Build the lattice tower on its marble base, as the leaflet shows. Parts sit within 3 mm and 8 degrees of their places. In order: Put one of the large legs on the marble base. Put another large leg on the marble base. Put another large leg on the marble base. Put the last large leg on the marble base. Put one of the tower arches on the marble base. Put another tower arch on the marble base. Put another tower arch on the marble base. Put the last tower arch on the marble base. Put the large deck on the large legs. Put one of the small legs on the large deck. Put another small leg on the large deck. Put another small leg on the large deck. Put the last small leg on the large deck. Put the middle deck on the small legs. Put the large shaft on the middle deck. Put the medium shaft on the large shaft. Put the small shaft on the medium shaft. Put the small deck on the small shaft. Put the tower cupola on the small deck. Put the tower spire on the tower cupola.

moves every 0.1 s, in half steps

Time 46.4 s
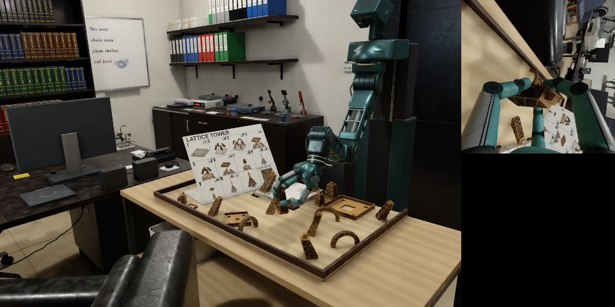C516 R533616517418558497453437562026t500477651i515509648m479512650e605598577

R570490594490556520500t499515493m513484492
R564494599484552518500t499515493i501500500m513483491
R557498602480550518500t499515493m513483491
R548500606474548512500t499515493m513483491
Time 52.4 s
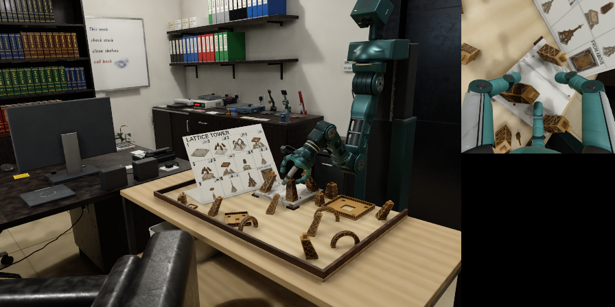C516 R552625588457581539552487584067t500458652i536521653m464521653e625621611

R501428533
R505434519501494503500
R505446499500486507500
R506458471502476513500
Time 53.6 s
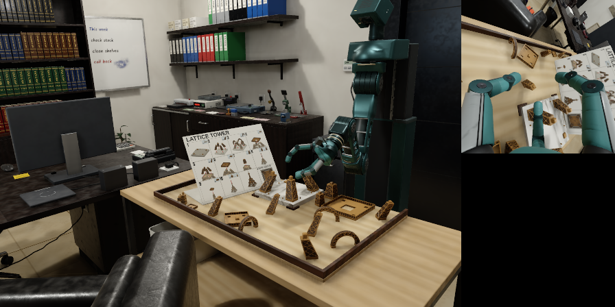C516 R552605547414551503489475596067t500458652i536521653m464521653e625619601

R487502382519462523500
R485502381518464520500
R481502381516466519500
R476504381517468515500
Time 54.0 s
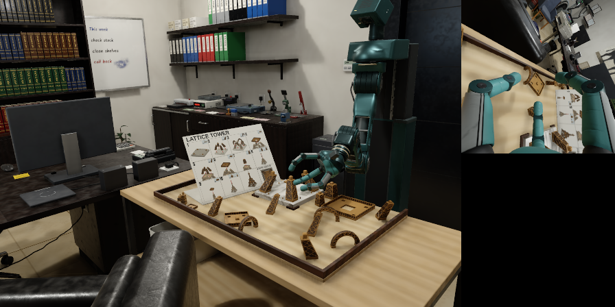C516 R548606520409539487470460586067t500458652i536521653m464521653e623615592

R475506382519468511500
R473506383522468506500
R471508386524470503500
R471508394526470499500
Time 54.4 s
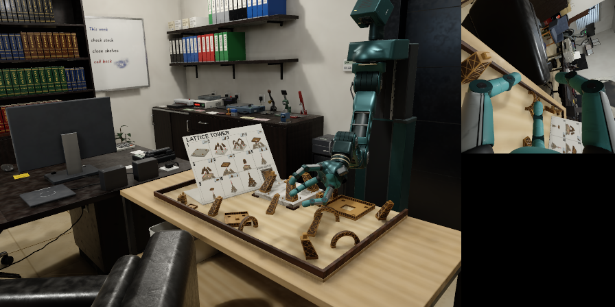C516 R543607495411538473455444570067t500458652i536521653m464521653e616604577

R472508404525470497500
R475506415524468496500
R479508427521468496500
R482508440518470497500
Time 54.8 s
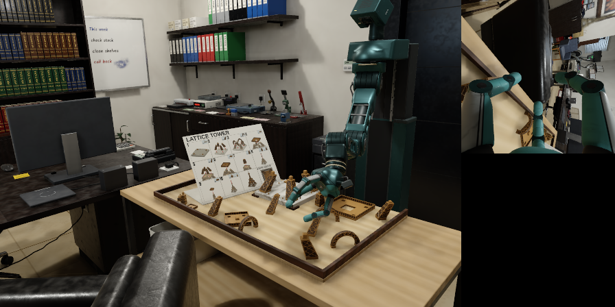C516 R539609476420545461441435547067t500458652i536521653m464521653e608587565

R488510451514470497500
R496516465510472499500
R502524478507476500500
R510536492505482499500
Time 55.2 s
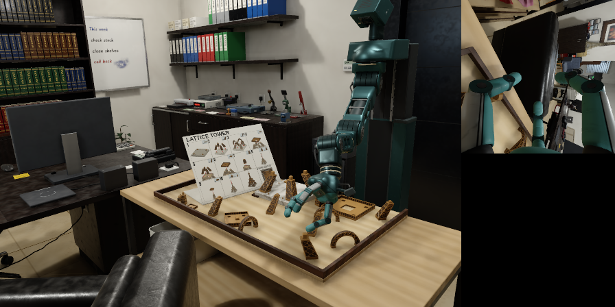C516 R539614469428549450433432530067t500458652i536521653m464521653e603576560

R515542502504486498500
R515538507503492499500
R509524508
R504512505
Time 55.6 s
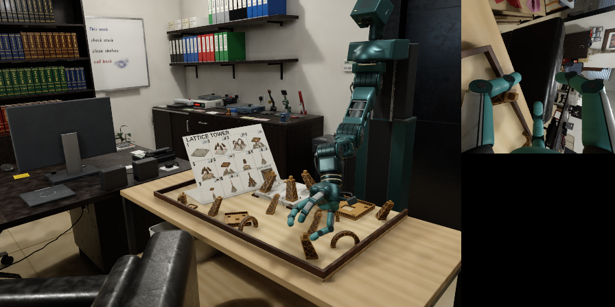C516 R541620470431550447431432526067t500458652i536521653m464521653e603579561

hold
R500500500
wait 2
R502504501
R505510503
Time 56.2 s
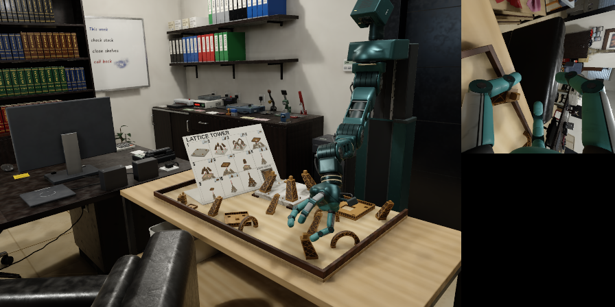C516 R542621471431550447431432526067t500458652i536521653m464521653e604580562

R508518507
R509522508
R513532510
R516540512498498499500
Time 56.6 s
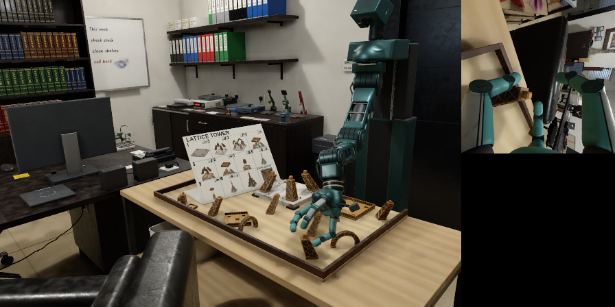C516 R544627472431550447431432526067t500458652i536521653m464521653e605584564

R518544516
R516540517
R513534513
R511528509
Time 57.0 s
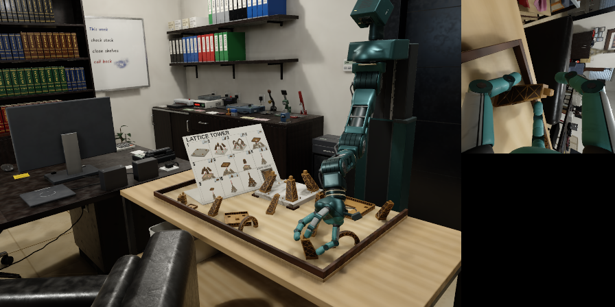C516 R547635475432550446431433526067t500458652i536521653m464521653e608591567

R508520507
R504512505
R503506502
R502502501
